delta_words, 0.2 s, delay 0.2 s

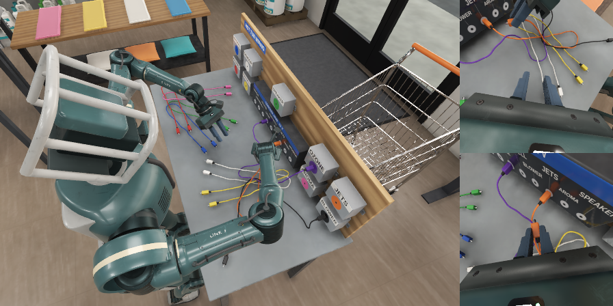R 162 881 630, 17 81 57, 96 1 -29, 14. L -27 829 673, 51 76 -40, -63 1 -78, 29. Base. Camera 1824, 0 82 58, 100 -1 0

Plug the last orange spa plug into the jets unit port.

R right 50 up 52 near 104 tipaway 1 cw 21 tipright 1 close 14 L right 12 down 3 near 121 cw 23
